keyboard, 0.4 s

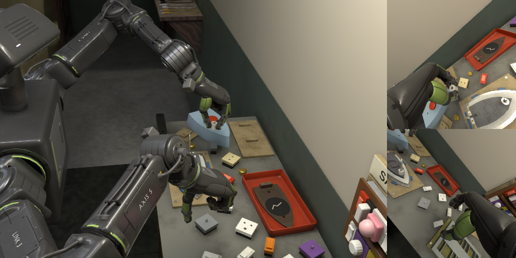R 42 630 646, 0 100 0, 87 0 49, 68, tips 15 5 125, 24 88 126, 6 88 126, -10 40 66, -21 39 59. L 75 629 988, 0 100 0, -99 0 -14, 9, tips 15 -33 124, 24 -55 126, 6 -57 125, -10 -43 56, -22 -42 51. Base. Camera 782, 1 55 84, 100 -3 0

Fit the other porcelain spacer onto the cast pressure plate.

L> a58 f3 s1 q1 x9
